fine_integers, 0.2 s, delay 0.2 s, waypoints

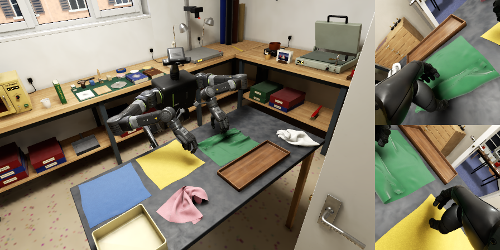R 542 -251 70, 0 0 -100, 94 35 0, 30, tips 15 24 124, 24 69 125, 6 69 125, -10 40 66, -21 39 59. L 506 -13 70, 0 0 -100, -100 0 0, 60, tips 15 -9 125, 21 -84 125, 4 -85 125, -13 -85 121, -28 -86 110. Base. Camera 1325 -757 823, -71 46 -54, 58 81 -8
54178,-25136,6989,-17961,-25772,79,3041,1530,2390,12428,2353,6933,12494,613,6929,12507,-986,3991,6606,-2106,3901,5925,50646,-1331,7020,-22231,22176,-29,6017,1498,-931,12451,2106,-8418,12499,353,-8478,12532,-1253,-8482,12143,-2782,-8628,10959,0,0,0

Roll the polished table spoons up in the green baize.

54175,-25222,6961,-17961,-25758,83,3061,1522,2380,12445,2351,6937,12492,615,6922,12510,-984,3982,6592,-2158,3901,5834,50549,-1364,5205,-21525,22551,-316,6083,1514,-853,12480,2102,-8424,12496,349,-8459,12529,-1256,-8463,12142,-2798,-8603,10969,17,-28,-10
